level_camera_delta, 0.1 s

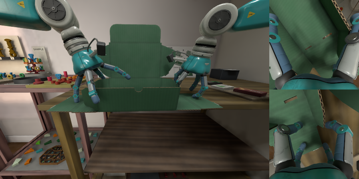R 197 105 338, -11 97 23, 89 0 45, 73, tips 0 -43 123, 43 0 123, 0 43 123, -42 0 123. L -100 92 281, 38 92 8, 16 1 -99, 126, tips 0 91 111, 90 0 112, 0 -91 111, -91 0 111. Base. Head 0 17. Camera 130, 0 29 96, 100 0 0

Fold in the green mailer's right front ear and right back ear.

R496506498500490501499t500500500i500500500m500500500r499500501 L500504500500500498500t500500501i500500500m500501501r502500501 B500500500
